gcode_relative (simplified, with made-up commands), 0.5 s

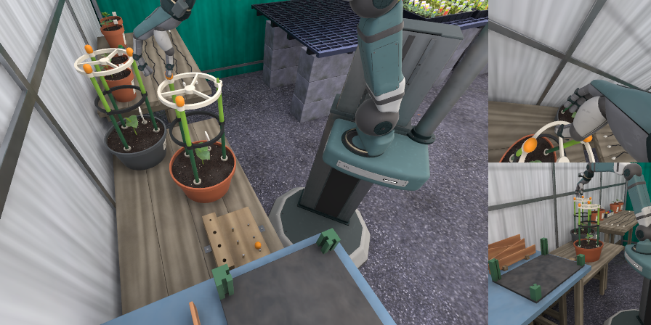R 334 -543 524, 14 3 -99, 25 -97 0, 38, tips 15 21 125, 24 74 126, 6 74 126. Base. Camera 756 -117 813, -61 -28 -74, -42 91 1

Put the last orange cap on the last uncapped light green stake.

G91 G1 X64.9 Y59.3 Z-77.9 A1.3 B-4.8 C1.1 S38.7
